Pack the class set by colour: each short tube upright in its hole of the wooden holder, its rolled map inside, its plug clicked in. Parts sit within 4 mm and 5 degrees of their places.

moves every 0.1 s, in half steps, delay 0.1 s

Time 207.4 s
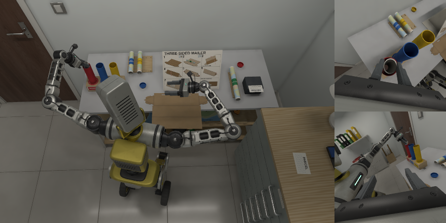C560 R501782450403521509514524596080e588784382 L365812519541582540570500429033e339789428

hold
hold
L500498500498500499511
hold
hold
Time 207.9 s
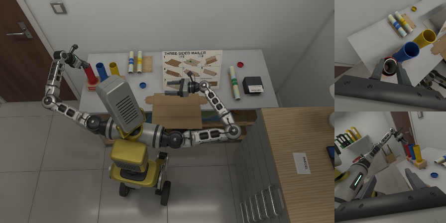C560 R501782450403521509514524596080e588784382 L366812519541582540570499429044e339789429

hold
hold
hold
hold
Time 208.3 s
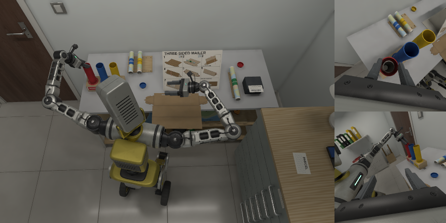C560 R501782450403521509514524596080e588784382 L366812519541582540570499429044e339789429

hold
L500502500
hold
hold
